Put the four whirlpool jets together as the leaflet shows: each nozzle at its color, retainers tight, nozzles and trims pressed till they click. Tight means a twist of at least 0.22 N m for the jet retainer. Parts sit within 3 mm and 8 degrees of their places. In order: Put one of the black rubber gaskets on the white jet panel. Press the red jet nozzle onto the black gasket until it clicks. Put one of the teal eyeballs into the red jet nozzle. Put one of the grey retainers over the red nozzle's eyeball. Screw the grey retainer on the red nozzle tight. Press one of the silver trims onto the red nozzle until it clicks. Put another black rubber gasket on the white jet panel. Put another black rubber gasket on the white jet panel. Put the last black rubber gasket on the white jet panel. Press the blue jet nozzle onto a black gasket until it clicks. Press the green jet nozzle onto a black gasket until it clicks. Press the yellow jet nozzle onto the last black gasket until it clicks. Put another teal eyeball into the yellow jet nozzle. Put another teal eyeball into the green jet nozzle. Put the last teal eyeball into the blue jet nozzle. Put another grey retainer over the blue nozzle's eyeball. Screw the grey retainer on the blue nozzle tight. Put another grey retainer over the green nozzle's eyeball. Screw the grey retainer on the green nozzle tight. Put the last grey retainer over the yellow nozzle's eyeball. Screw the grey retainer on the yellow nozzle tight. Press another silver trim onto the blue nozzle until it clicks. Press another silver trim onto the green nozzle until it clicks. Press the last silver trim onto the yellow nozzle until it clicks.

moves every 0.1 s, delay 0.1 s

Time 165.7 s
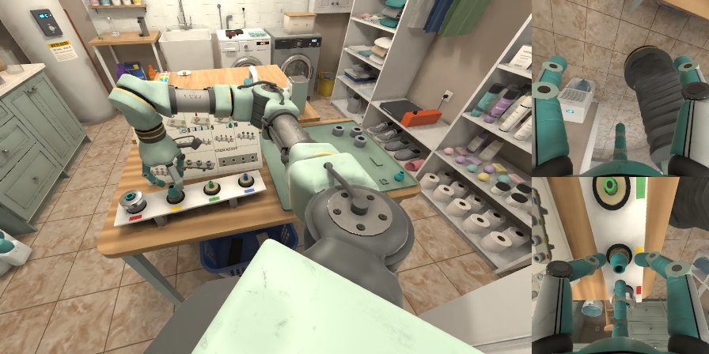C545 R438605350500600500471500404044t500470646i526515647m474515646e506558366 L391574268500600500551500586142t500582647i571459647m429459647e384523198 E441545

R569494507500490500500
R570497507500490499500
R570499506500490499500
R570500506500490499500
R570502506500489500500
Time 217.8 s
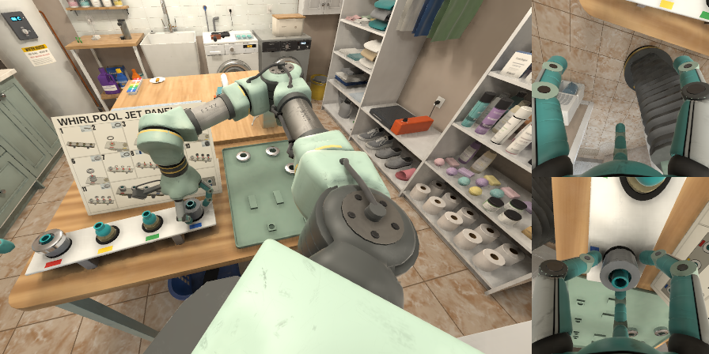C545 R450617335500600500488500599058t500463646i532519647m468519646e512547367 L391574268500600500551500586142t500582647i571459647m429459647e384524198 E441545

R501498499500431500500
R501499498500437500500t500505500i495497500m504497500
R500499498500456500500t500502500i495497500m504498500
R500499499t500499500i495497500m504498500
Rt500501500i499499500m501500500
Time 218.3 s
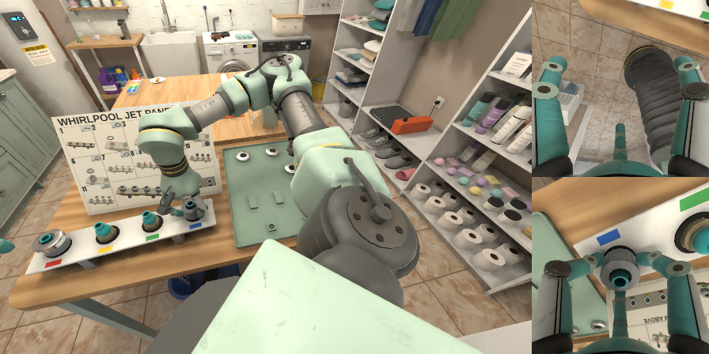C545 R450617335500600500415500553048t500468647i527516647m472516647e511543366 L391574268500600500551500586142t500582647i571459647m429459647e384524198 E441545

Rt500507498i493495497m507496497
Rt500513496i486491494m514493495
Rt500516495i482489492m518490493
R501498499500515500500m517491493
R501498499500536500500t500514495i483489492
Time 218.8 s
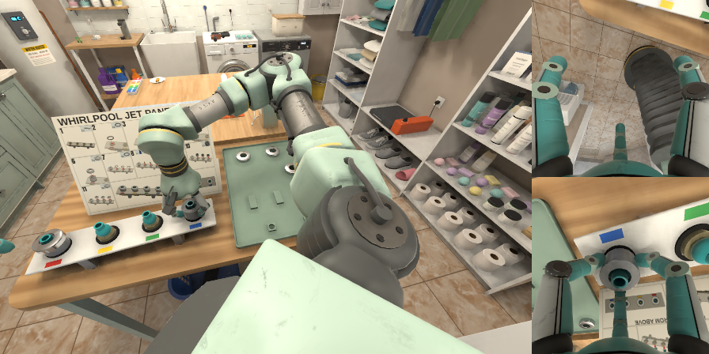C545 R450618335500600500412500547044t500469646i525515647m474514646e511543366 L391574268500600500551500586142t500582647i571459647m429459647e384524198 E441545

R501498498500555500500m516490493
R500498498500564500500
R500498498500567500500
R500498498500568500500
R500498498501569500500
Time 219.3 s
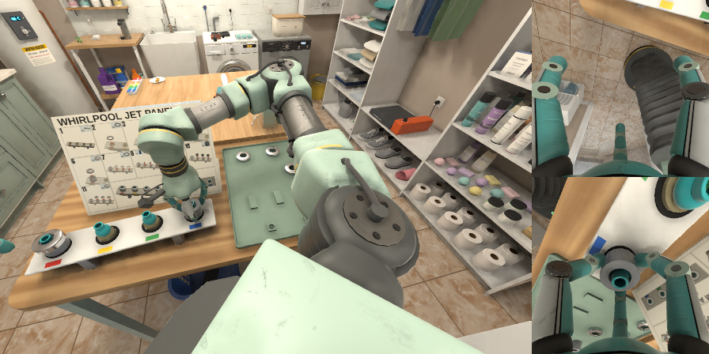C545 R450618335500600500469500595044t500470646i525515646m474515646e512546366 L391574268500600500551500586142t500582647i571459647m429459647e384524198 E441545

R500498498501569500500
R500498498500569500500
R500498498500568501500
R500498499500568500500
R500498499501568500500
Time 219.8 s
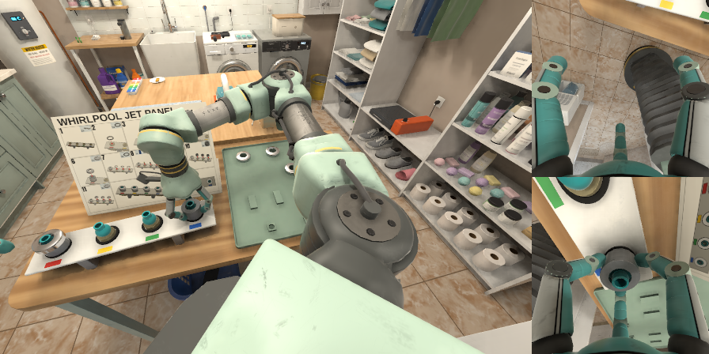C545 R450618335500600500560500580044t500470646i525515646m474515646e512551367 L391574268500600500551500586142t500582647i571459647m429459647e384524198 E441545

R500498498500569500500
R500498498500569500500
R500498499500569500500
R500498499501569500500
R500498499501569500500e497510499
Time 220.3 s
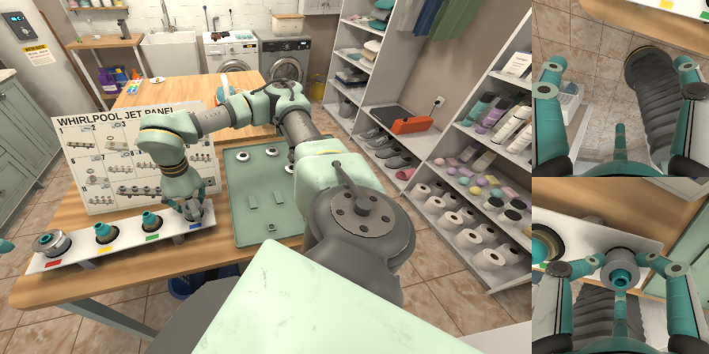C545 R450618335500600500599500487044t500470646i525515646m474515646e513558367 L391574268500600500551500586142t500582647i571459647m429459647e384524198 E441545

R500498499501569500500
R500498499500569500500
R500498499500568500500
R500498499500568500500i483488492m515489493
R500498499500568500500
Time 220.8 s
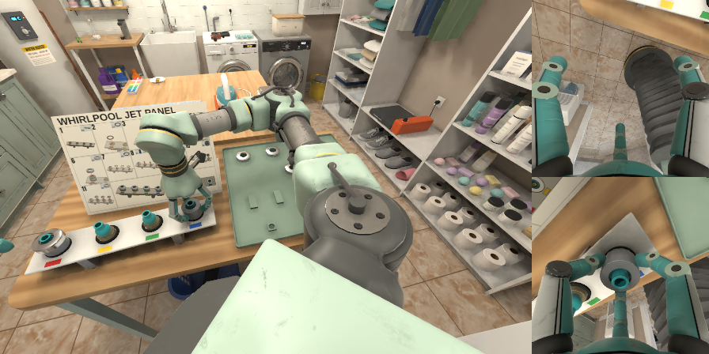C545 R450618335500600500554500416044t500470646i526515646m475515646e513561367 L391574268500600500551500586142t500582647i571459647m429459647e384523199 E441545

R500498499500559500500
R500498499501546500500
R500498499501534500500
R501498499500528500500i480492492m512486494
R502498499500523500500i478495492m509484494
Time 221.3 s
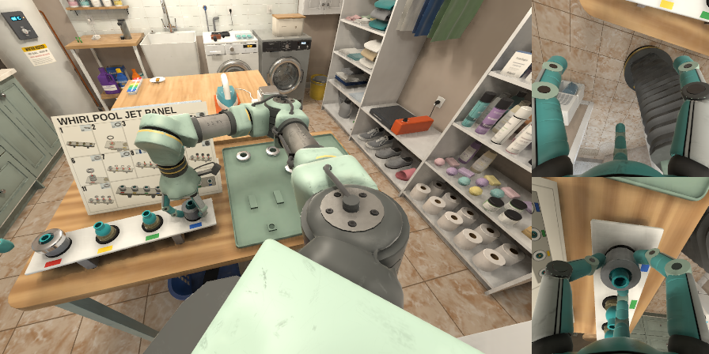C545 R450618335500600500487500401044t500470646i529511646m478518645e512566366 L391574268500600500551500586142t500582647i571459647m429459647e384523198 E441545

R502498499500517500500i477497492m508482494
R501498499500494500500
Ri476498492m507480494
Ri475499491m507479493
hold
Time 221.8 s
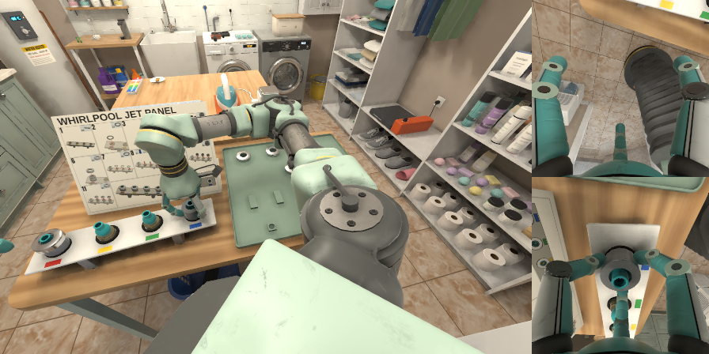C545 R450618335500600500483500401044t500470646i527512646m476517646e512566366 L391574268500600500551500586142t500582647i571459647m429459647e384523198 E441545

hold
R499497499t500507498i489498497m507492497
Rt500499500i500499500m501500500
R499496499t500498500i502500500m499501500
Rt500497500i502501500m497501500
Rt500497500i502502500m496501500
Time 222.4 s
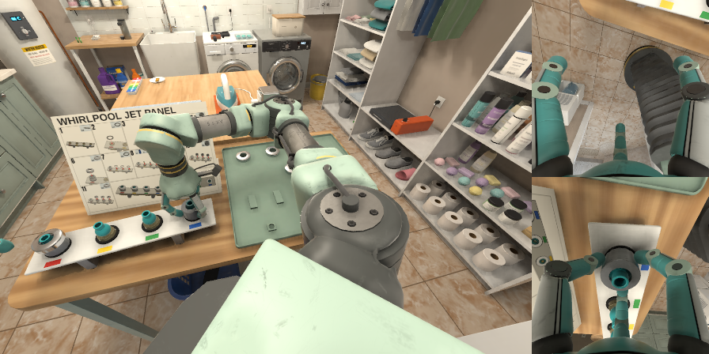C545 R450617335500600500483500401048t500468646i529513647m475518646e512566366 L391574268500600500551500586142t500582647i571459647m429459647e384523199 E441545

R501497498t500494500i505505499m493503500
R501489498i505506499m494502500
R502478499i503505500m495501500
R508463503501499500500
R517456508t500499500m498499500
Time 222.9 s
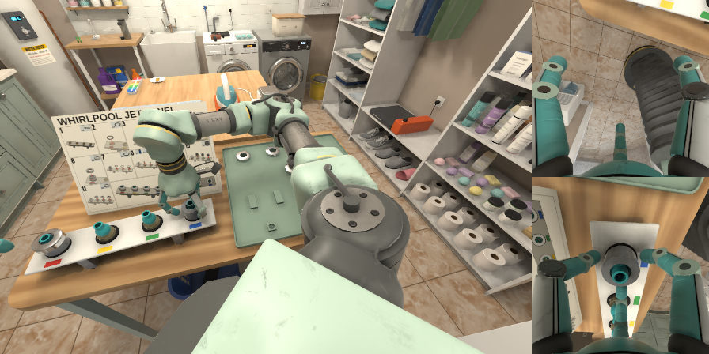C545 R450614335500600500483500401062t500461646i535519646m468520646e512565366 L391574268500600500551500586142t500582647i571459647m429459647e384523198 E441545

R533463517500497500500
R548477526500496500500
R559490533500495500500
R563496536500495500500i499500500
R565500536500495500500
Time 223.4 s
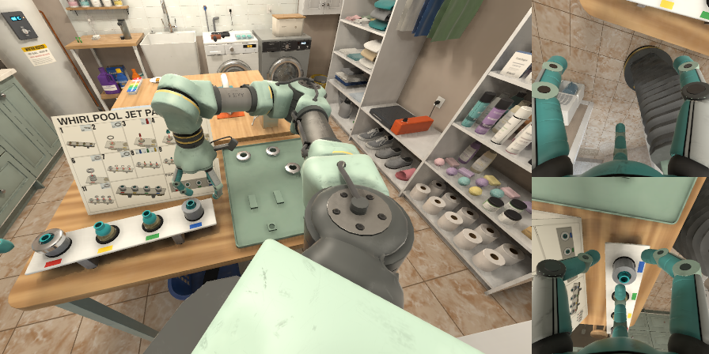C545 R463602343500600501487501401063t500461646i535520647m466519646e528556368 L391574268500600500551500586142t500582647i571459647m429459647e384523199 E441545

R564502536500495500500
R564504535500495500500
R564505535500495499500
R564506536500495499500
R564507536501495500500
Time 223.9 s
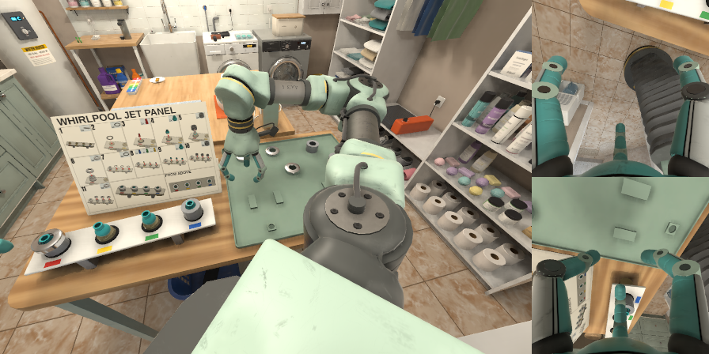C545 R489604358499600500494500400063t500461646i534520647m466519646e559553361 L391574268500600500551500586142t500582647i571459647m429459647e384524198 E441545

R564507536501495500500
R564508536501495500500
R563508536500495499500e539492472
R563509536500495500500
R563510536501495500500
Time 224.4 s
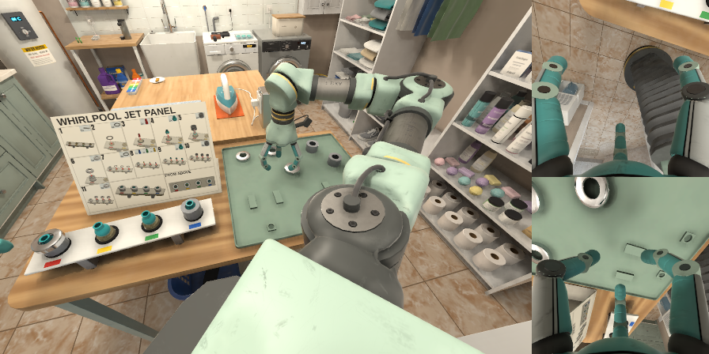C545 R514608373499600500501500400063t500461646i534520647m466519646e581548348 L391574268500600500551500586142t500582647i571459647m429459647e383524198 E441545

R564510535501495500500
R564511535501495499500
R564511535501494499500e513498487
R563512536501494500500
R562512535501495500500
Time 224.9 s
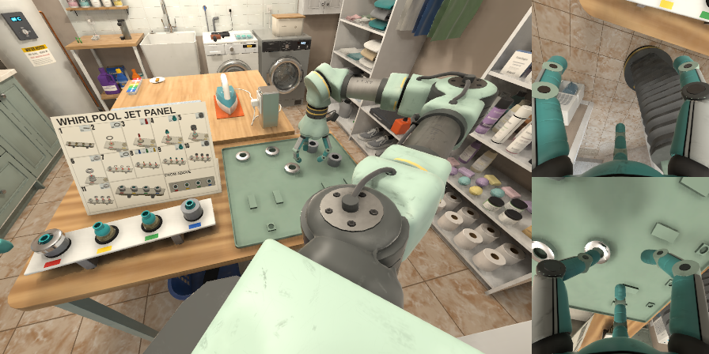C545 R540613388500600500508500400063t500461646i534520647m466519646e590545339 L390574268500600500551500586142t500582647i571459647m429459647e383524198 E441545

R561513534501495500500
R557513532501495499500
R547510526501496499500
R535507519501497499500
R521503510
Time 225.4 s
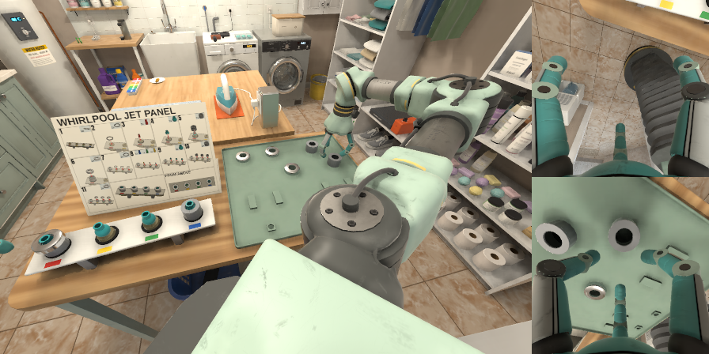C545 R565619403500600500516500401063t500461646i534520647m466519646e591546339 L390574268500600500551500586142t500582647i571459647m429459647e383524198 E441545

R511501504
hold
hold
R500498499500500500500
hold
hold
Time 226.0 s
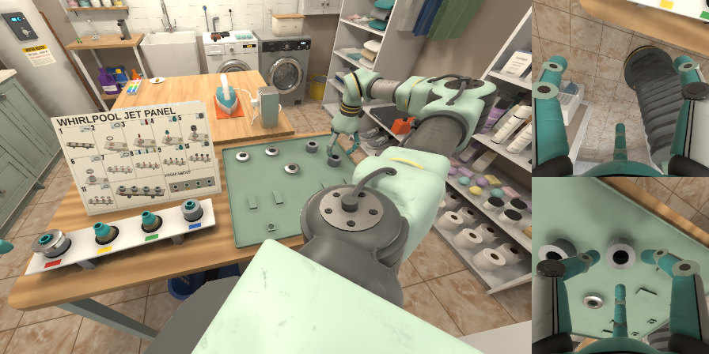C545 R569620405500600500517500401063t500461646i534520647m466519646e591546339 L390574268500600500551500586142t500582647i571459647m429459647e383524198 E441545

hold
R501509498e498507503
R501519498e497510504
R501527498e496512505
R500527499t500504500i497498500m503498500e495511506
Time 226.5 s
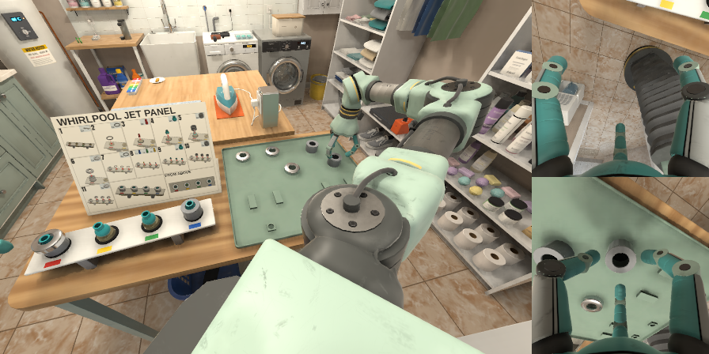C545 R569623405500600500517500401063t500461646i534520647m466519646e591547339 L390574268500600500551500586142t500582647i571459647m429459647e383524198 E441545

R500521498i496497500m504498500
R500513498t500504500i496497500
R500507498t500504500i496497500m504498500
R500504498t500504500i496498500m504498500
Rt500504500i496498500m504498500
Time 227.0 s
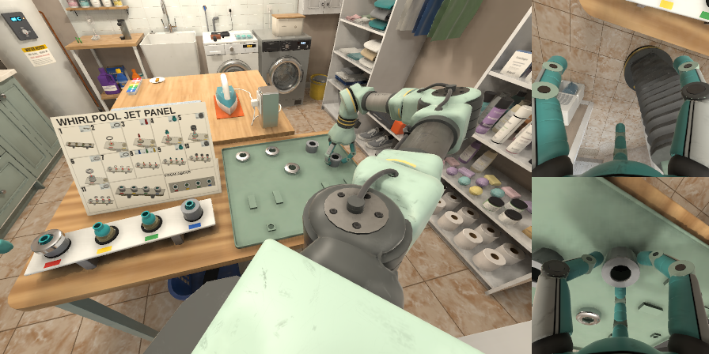C545 R569631405500600500517500401052t500466646i529517647m471517646e590550340 L390574268500600500551500586142t500582647i571459647m429459647e383524198 E441545

Rt500504500i496498500m504498500
R501499499t500501500i499499500m501500500
Rt500505498i492496497m507496497
Rt500511496i485492494m514492494
Rt500514495i482489492m518490493
hold
